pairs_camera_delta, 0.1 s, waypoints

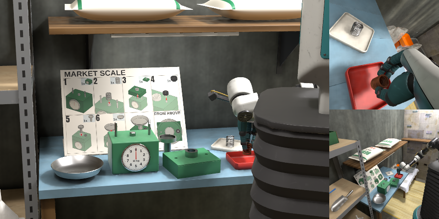R 265 113 1756, -1 97 26, 54 -22 81, 21, tips 14 28 124, 24 63 126, 5 63 125, -10 43 56, -22 41 51. Base. Camera 620, 1 -97 -26

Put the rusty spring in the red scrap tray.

position x=-1 y=+16 z=+4 rotation rx=+0.0 ry=+0.0 rz=-0.1 grip=-14 thumb thumb_x=+2 thumb_y=+19 thumb_z=-5 index index_x=-2 index_y=-12 index_z=-4 middle middle_x=+0 middle_y=-10 middle_z=-4 ring ring_x=+0 ring_y=+0 ring_z=+0 little little_x=+0 little_y=+0 little_z=+0 | base forward=+0 left=+0 turn_left=+0.0
